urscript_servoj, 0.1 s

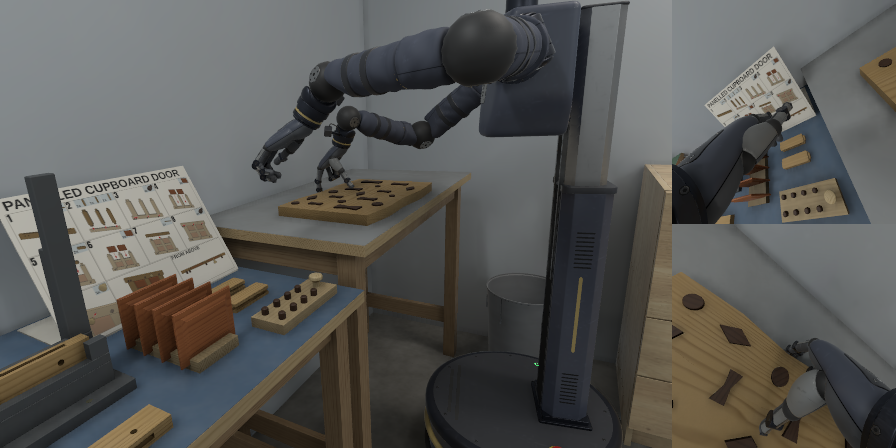R joints 49 19 -55 91 29 -97 64, 560 -79 879, -25 6 -97, 94 -23 -26, 96, tips 15 -13 123, 24 106 124, 6 107 125, -9 40 66, -21 39 60. L joints 66 79 -72 115 60 -58 42, 515 368 981, 0 1 -100, -100 2 0, 0, tips 65 -96 79, 23 -75 103, 5 -78 108, -13 -72 103, -31 -64 89. Torso joints 721. Base. Camera 150 1173 1133, 30 -91 -27, -95 -30 -5
servoj([0.8533, 0.3284, -0.9518, 1.5914, 0.5132, -1.6925, 1.1133]) # right
rq_move(0) # right
set_thumb([0.015, -0.013, 0.123]) # right
set_index([0.024, 0.106, 0.124]) # right
set_middle([0.006, 0.107, 0.125]) # right
set_ring([-0.009, 0.040, 0.066]) # right
set_little([-0.021, 0.039, 0.060]) # right
servoj([1.1496, 1.3814, -1.2481, 2.0075, 1.0424, -1.0097, 0.7302]) # left
rq_move(255) # left
set_thumb([0.065, -0.096, 0.079]) # left
set_index([0.023, -0.075, 0.103]) # left
set_middle([0.005, -0.078, 0.108]) # left
set_ring([-0.013, -0.072, 0.103]) # left
set_little([-0.031, -0.064, 0.089]) # left
set_torso([0.721])
set_base([0.000, 0.000, 0.0000])

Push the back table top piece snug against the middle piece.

servoj([0.8593, 0.3247, -0.9495, 1.5712, 0.5167, -1.6833, 1.1025]) # right
set_thumb([0.015, -0.012, 0.123]) # right
set_index([0.023, 0.103, 0.125]) # right
set_middle([0.007, 0.102, 0.126]) # right
set_middle([0.005, -0.077, 0.108]) # left
set_ring([-0.013, -0.071, 0.102]) # left
set_base([0.000, 0.000, -0.0003])
